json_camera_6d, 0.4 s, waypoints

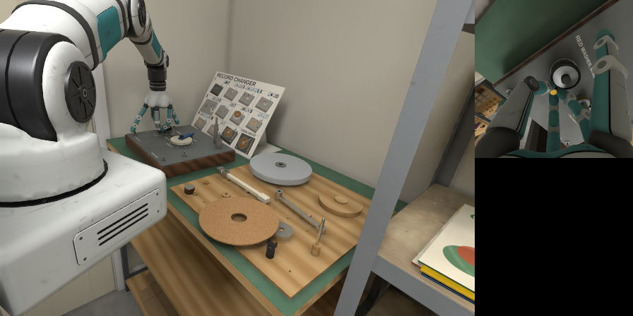R -304 -118 1078, -8 90 42, 66 36 -66, 7, tips 0 -11 145, 95 -31 143, 6 10 146, -7 10 146, -94 -31 144. Base. Camera 436, 8 -91 -41
{"arm": {"position": [-0.304, -0.118, 1.078], "rotation": [0.745, -0.227, 0.628, 0.663, 0.360, -0.656], "gripper": 0.007, "thumb": [0.000, -0.011, 0.145], "index": [0.095, -0.031, 0.143], "middle": [0.006, 0.010, 0.146], "ring": [-0.007, 0.010, 0.146], "little": [-0.094, -0.031, 0.144]}, "base": [0.000, 0.000, 0.000]}

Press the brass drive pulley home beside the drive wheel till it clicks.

{"arm": {"position": [-0.303, -0.117, 1.078], "rotation": [0.745, -0.221, 0.629, 0.663, 0.355, -0.660], "gripper": 0.009, "thumb": [0.000, -0.012, 0.145], "index": [0.095, -0.031, 0.143], "middle": [0.006, 0.011, 0.146], "ring": [-0.007, 0.011, 0.146], "little": [-0.094, -0.031, 0.143]}, "base": [0.000, 0.000, 0.000]}
